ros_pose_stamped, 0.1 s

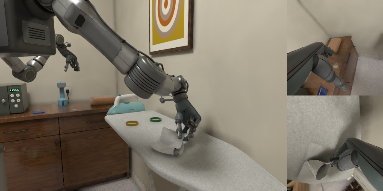R 270 -671 919, -84 3 -54, 42 -59 -69, 0, tips 15 44 149, 28 57 149, 8 60 150, -12 51 67, -26 50 60. L 729 265 1195, 0 0 -100, -100 0 0, 114, tips 18 13 147, 25 -124 148, 5 -124 149, -15 -125 145, -33 -123 122. Camera -483 -795 1205, 92 35 -15, 35 -93 -1
right_pose: {position: {x: 0.2697, y: -0.6714, z: 0.9189}, orientation: {x: -0.785, y: -0.390, z: 0.424, w: 0.227}}
right_gripper: {position: 0.0000}
right_thumb: {thumb_x: 0.0153, thumb_y: 0.0438, thumb_z: 0.1491}
right_index: {index_x: 0.0284, index_y: 0.0574, index_z: 0.1488}
right_middle: {middle_x: 0.0076, middle_y: 0.0604, middle_z: 0.1501}
right_ring: {ring_x: -0.0120, ring_y: 0.0514, ring_z: 0.0666}
right_little: {little_x: -0.0264, little_y: 0.0500, little_z: 0.0604}
left_pose: {position: {x: 0.7291, y: 0.2648, z: 1.1951}, orientation: {x: -0.707, y: 0.707, z: 0.001, w: 0.000}}
left_gripper: {position: 0.1142}
left_thumb: {thumb_x: 0.0179, thumb_y: 0.0126, thumb_z: 0.1470}
left_index: {index_x: 0.0251, index_y: -0.1241, index_z: 0.1484}
left_middle: {middle_x: 0.0048, middle_y: -0.1245, middle_z: 0.1491}
left_ring: {ring_x: -0.0149, ring_y: -0.1253, ring_z: 0.1446}
left_little: {little_x: -0.0334, little_y: -0.1230, little_z: 0.1224}

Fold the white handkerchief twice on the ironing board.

right_pose: {position: {x: 0.2706, y: -0.6711, z: 0.9198}, orientation: {x: -0.760, y: -0.375, z: 0.457, w: 0.269}}
right_thumb: {thumb_x: 0.0188, thumb_y: 0.0635, thumb_z: 0.1428}
right_index: {index_x: 0.0260, index_y: 0.0504, index_z: 0.1464}
right_middle: {middle_x: 0.0067, middle_y: 0.0516, middle_z: 0.1456}
right_ring: {ring_x: -0.0120, ring_y: 0.0510, ring_z: 0.0669}
right_little: {little_x: -0.0258, little_y: 0.0497, little_z: 0.0604}
left_pose: {position: {x: 0.7292, y: 0.2647, z: 1.1950}, orientation: {x: -0.707, y: 0.707, z: 0.001, w: 0.000}}
